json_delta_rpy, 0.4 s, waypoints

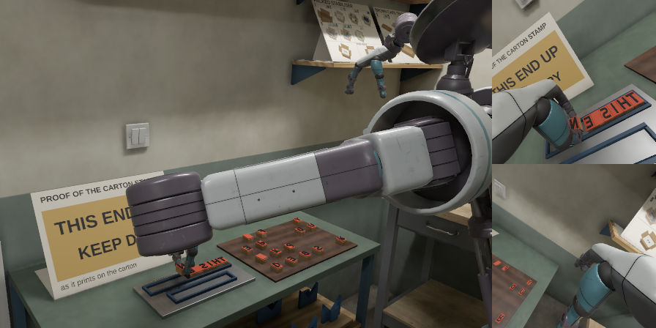R 561 -387 1368, 0 0 -100, 100 0 0, 119, tips 21 -14 152, 30 130 154, 6 130 155. L 635 356 883, 0 0 -100, -100 -2 0, 16, tips 21 -32 153, 23 -81 155, 9 -55 79. Base. Camera -314 978 1500, 72 -65 -26, -66 -75 4

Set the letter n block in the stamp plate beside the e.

{"right": {"position": {"x": 0.1, "y": -0.1, "z": -0.1}}, "left": {"position": {"x": -0.6, "y": -1.6, "z": -18.7}, "grip": 0.00, "thumb": {"thumb_x": 0.9, "thumb_y": -9.2, "thumb_z": -2.4}, "index": {"index_x": 0.9, "index_y": 9.4, "index_z": -2.5}, "middle": {"middle_x": 0.0, "middle_y": -0.1, "middle_z": 0.0}}, "base": {"forward": -0.1, "left": -0.2, "turn_left": 0.0}}
